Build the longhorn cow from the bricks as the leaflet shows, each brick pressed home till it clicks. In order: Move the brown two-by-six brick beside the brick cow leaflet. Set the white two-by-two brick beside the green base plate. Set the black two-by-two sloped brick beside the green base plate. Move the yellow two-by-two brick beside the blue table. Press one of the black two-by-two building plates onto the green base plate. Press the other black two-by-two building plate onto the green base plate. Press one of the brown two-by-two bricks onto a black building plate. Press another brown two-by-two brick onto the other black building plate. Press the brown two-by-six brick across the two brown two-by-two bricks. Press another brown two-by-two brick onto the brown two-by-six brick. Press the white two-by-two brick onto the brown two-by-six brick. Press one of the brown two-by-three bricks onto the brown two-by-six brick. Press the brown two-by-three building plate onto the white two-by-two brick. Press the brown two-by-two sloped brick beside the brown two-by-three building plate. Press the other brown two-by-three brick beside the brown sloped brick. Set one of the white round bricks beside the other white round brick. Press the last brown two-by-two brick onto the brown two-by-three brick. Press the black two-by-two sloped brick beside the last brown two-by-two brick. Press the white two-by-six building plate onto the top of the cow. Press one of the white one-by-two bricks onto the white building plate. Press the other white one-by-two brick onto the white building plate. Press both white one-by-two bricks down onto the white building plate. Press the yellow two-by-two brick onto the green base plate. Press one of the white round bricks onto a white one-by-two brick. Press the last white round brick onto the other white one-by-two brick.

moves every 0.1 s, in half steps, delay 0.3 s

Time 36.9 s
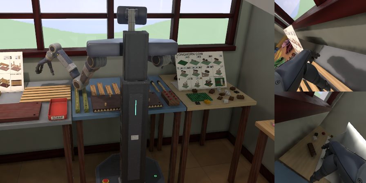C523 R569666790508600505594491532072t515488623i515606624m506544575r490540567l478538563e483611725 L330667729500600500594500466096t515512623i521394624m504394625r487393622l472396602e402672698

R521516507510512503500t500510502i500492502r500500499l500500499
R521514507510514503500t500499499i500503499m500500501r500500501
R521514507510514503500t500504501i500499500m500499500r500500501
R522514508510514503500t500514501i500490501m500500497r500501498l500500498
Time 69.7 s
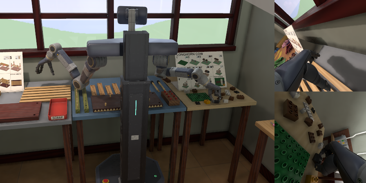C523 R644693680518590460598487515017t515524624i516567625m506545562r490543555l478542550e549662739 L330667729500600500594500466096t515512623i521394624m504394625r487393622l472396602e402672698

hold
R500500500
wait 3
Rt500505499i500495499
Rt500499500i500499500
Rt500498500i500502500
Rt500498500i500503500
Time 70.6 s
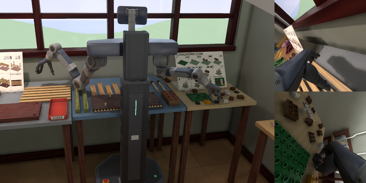C523 R644693680518590460598487515017t515524624i515567625m506545562r490543555l478542550e549662739 L330667729500600500594500466096t515512623i521394624m504394625r487393622l472396602e402672698

Rt500497500i500504500
Rt500495500i500506500m500499503r500499502l500499501
Rm500499507r500498506l500499503
Rt501496500m500499509r500499504l501498506
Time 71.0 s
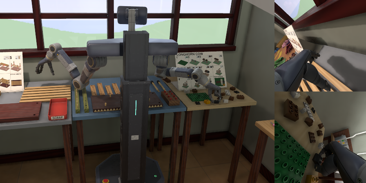C523 R644693680518590460598487515021t515522624i515570625m506545562r490543555l478542550e549662739 L330667729500600500594500466096t515512623i521394624m504394625r487393622l472396602e402672698

Rt501497501r500497504l501499504
Rt501497501m500500505r500499505l501498503
R502492499l501499503
R500478497r500501503
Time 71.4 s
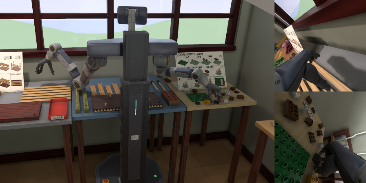C523 R644693680518590460598487515026t515518624i515575625m506543571r490541560l478540555e549662739 L330667729500600500594500466096t515512623i521394624m504394625r487393622l472396602e402672698

R500462497t500501500r500500502e513476513
R500454497t500502500l500500502
R500456497
R500466497
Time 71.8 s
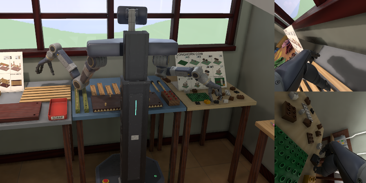C523 R644688680518590460598487515028t515516625i515575625m506543574r490540565l479539558e551659740 L330667729500600500594500466096t515512623i521394624m504394625r487393622l472396602e402672698

R502478499
hold
R499498498
hold
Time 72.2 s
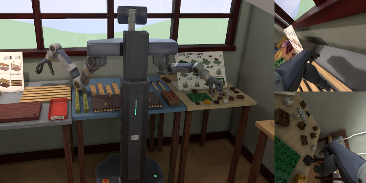C523 R644681680518590460598487515027t515517625i515575625m506543574r490540566l478539560e554655742 L330667729500600500594500466096t515512623i521394624m504394625r487393622l472396602e402672698

hold
R502496499 L500494497
R502482499e500478503 L500480497e500482500
R500466497e500460503 L500464497e500464500
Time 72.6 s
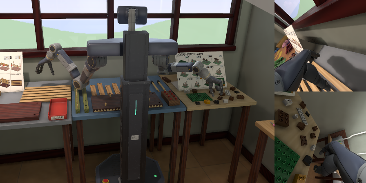C523 R644680680518590460598487515027t515518625i515575625m506543574r490540566l478539560e553655742 L330667729500600500594500466096t515512623i521394624m504394625r487393622l472396602e402672698

R500456497e498456501 L502456499e501456502
R500458497e500458500 L502458499e501458502
R500468497e497464500 L499466498e502464499
R502484499e497482500 L499482498e502482499
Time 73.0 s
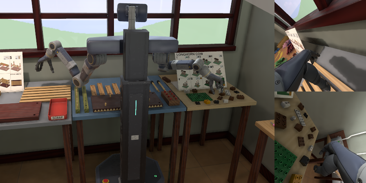C523 R644674680518590460598487515027t515518625i515575625m506543574r490540566l478539560e554648742 L330660729500600500594500466096t515512623i521394624m504394625r487393622l472396602e402665698

Re497496500
L502500499
hold
hold
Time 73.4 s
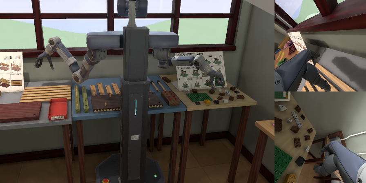C523 R644669680518590460598487515027t515518625i515575625m506543574r490540566l478539560e554644742 L330656729500600500594500466096t515512623i521394624m504394625r487393622l472396602e402660698

hold
B493498493
B479495479
B465493464
B456492455
B455491455
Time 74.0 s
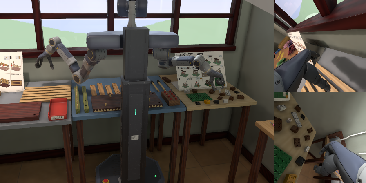C523 R645669677518589459598487514027t515518625i515575625m506543574r490540566l478539560e558644737 L332657731501600500594499465096t515512623i521394624m504394625r487393622l472396602e405660697

B462492463
R496498508 B477495477
B491497489
B492491487
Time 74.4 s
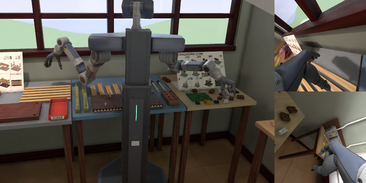C523 R655670636512590458599487500027t515518625i515575625m506543574r490540566l478539560e576644709 L352655731500600501588500453096t515512623i521394624m504394625r487393622l472396602e418661690

B482480474
B471471461
B466467456
B467469460
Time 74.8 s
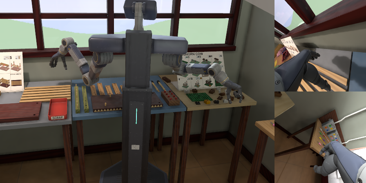C523 R657668625511589456599486496027t515518625i515575625m506543574r490540566l478539560e584644700 L359658735501600499586499448096t515512623i521394624m504394625r487393622l472396602e427660688

B475476470
B488489485
hold
hold
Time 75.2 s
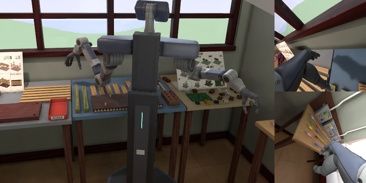C523 R671670588504590457598488483027t515518625i515575625m506543574r490540566l478539560e606644675 L390654735500600501579501438096t515512623i521394624m504394625r487393622l472396602e448661683

hold
hold
hold
hold
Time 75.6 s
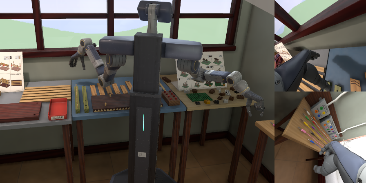C523 R670669586504590456597486482027t515518625i515575625m506543574r490540566l478539560e606644674 L390657737501600500578499437096t515512623i521394624m504394625r487393622l472396602e448660683

hold
hold
hold
hold
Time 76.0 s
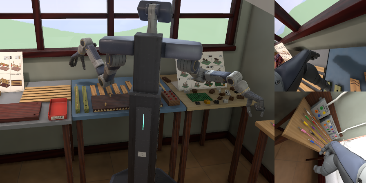C523 R671669585504590456597487482027t515518625i515575625m506543574r490540566l478539560e606644674 L392655736500600500578500437096t515512623i521394624m504394625r487393622l472396602e448660683

R502498499
R508492504500498497500e496506498
R517484515503496495500e492516493
R524474527505496491500e489524489
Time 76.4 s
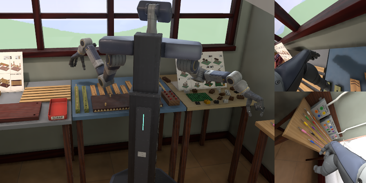C523 R671669585504590456597487482027t515518625i515575625m506543574r490540566l478539560e606644674 L391656736500600500578500437096t515512623i521394624m504394625r487393622l472396602e448660683

R531466539508494488500e486530486
R535462554510490487500e485536481
R535460570511486489500e481540476
R530462586514484492500e478544472
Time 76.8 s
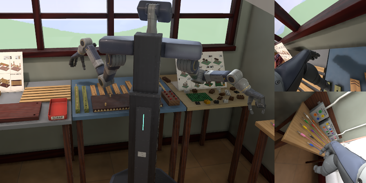C523 R675665590510590459597482484027t515518625i515575625m506543574r490540566l478539560e604648672 L391656736500600500578500437096t515512623i521394624m504394625r487393622l472396602e448660683

R521470601513482494500e476546466
R510480612514480499500e474548464
R496492621514480504500e473546460
R480504620512480508500e474544457
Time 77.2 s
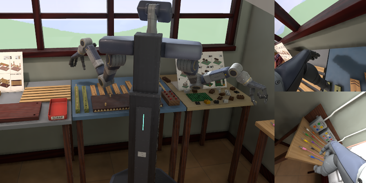C523 R683656608521593468597476492027t515518625i515575625m506543574r490540566l478539560e599658665 L391656736500600500578500437096t515512623i521394624m504394625r487393622l472396602e448660683

R467516616510480513500e474540457
R456526606507484515500e475534459
R449534594505486516500e477530462
R446536576504488518500e483524465
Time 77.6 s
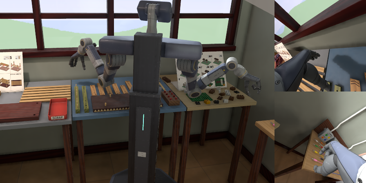C523 R681656635521596480598480505027t515518625i515575625m506543574r490540566l478539560e594668656 L391656736500600500578500437096t515512623i521394624m504394625r487393622l472396602e448660683

R448534559501492517500e486518470
R455528543500494513500e489514476
R467522529500496510500e492510483
R480512516501498507500e495504491
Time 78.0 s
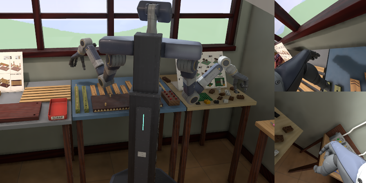C523 R669663655511598484599492515027t515518625i515575625m506543574r490540566l478539560e589673648 L391656736500600500578500437096t515512623i521394624m504394625r487393622l472396602e448660683

hold
R499500498
hold
hold
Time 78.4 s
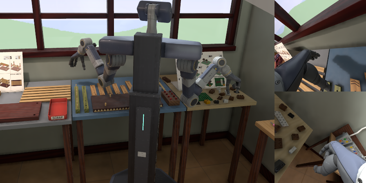C523 R662667661505598483599498517027t515518625i515575625m506543574r490540566l478539560e588675645 L391656736500600500578500437096t515512623i521394624m504394625r487393622l472396602e448660683

R502500499
hold
R502498499
R501494502502500499500
R502488509505500496500e507500499
R502480516508498494500e512498499
R505472522512498493500e516496498
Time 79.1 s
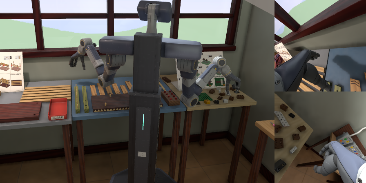C523 R662667662505599484599498517027t515518625i515575625m506543574r490540566l478539560e588675646 L391656736500600500578500437096t515512623i521394624m504394625r487393622l472396602e448660683

R504466528514498492500e519496498
R504462530515498490500e523496497
R502456534517496489500e528494496
R498452540518494488500e531492494
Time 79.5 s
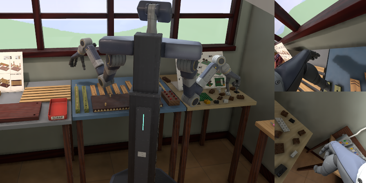C523 R663662666510599491598492518027t515518625i515575625m506543574r490540566l478539560e591674645 L391656736500600500578500437096t515512623i521394624m504394625r487393622l472396602e448660683

R495448542518494488500e531492491
R492446542518492488500e537490489
R487448541518492488500e539490485
R482452542518490488500e541490481
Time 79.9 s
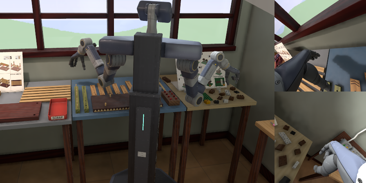C523 R663652676518598504596481519027t515518625i515575625m506543574r490540566l478539560e598672644 L391656736500600500578500437096t515512623i521394624m504394625r487393622l472396602e448660683

R477458541517488489500e541488478
R471464538514488492500e543486474
R468474533511488494500e542482469
R465484530508488497500e542482466
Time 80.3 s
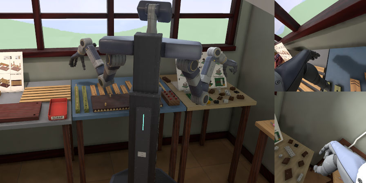C523 R661641686527595518592469523027t515518625i515575625m506543574r490540566l478539560e607670640 L391656736500600500578500437096t515512623i521394624m504394625r487393622l472396602e448661683

R461496525504488499500e541482462
R459510519501488502500e541480458
R459522512500488503500e538480455
R461532505495490507500e537480453
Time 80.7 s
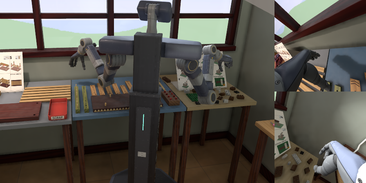C523 R653636694529592527589464528027t515518625i515575625m506543574r490540566l478539560e617666632 L391656736500600500578500437096t515512623i521394624m504394625r487393622l472396602e448660683

R462542497492492509500e530478454
R463550489489494509500e526478452
R465556482487496513500e524478453
R469558474486498514500e521478455
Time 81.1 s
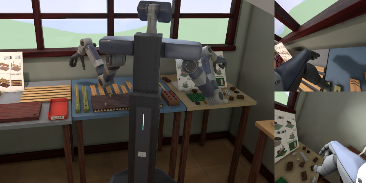C523 R644642697524593527587467536027t515518625i515575625m506543574r490540566l478539560e624661622 L391656736500600500578500437096t515512623i521394624m504394625r487393622l472396602e448660683

R471560470486500514500e516480456
R473558465486500514500e513480459
R475552461484502512500e511482463
R477548462486504511500e508484468
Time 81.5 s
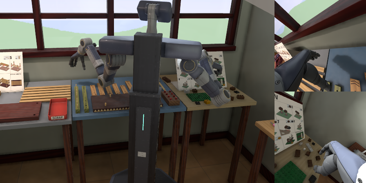C523 R636655692515597518589478541027t515518625i515575625m506543574r490540566l478539560e628656611 L391656736500600500578500437096t515512623i521394624m504394625r487393622l472396602e448660683

R480544465489504511500e506484472
R484536467489504511500e504486476
R486528470489504509500e504490482
R489522476492502506500e503492488
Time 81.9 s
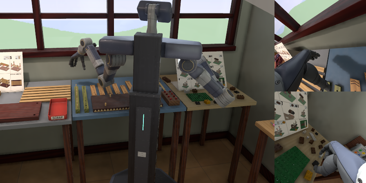C523 R630667684507600507591491540027t515518625i515575625m506543574r490540566l478539560e630653603 L391656736500600500578500437096t515512623i521394624m504394625r487393622l472396602e448661683

R492514483495502504500e501496492
R497506492e502498499
hold
hold
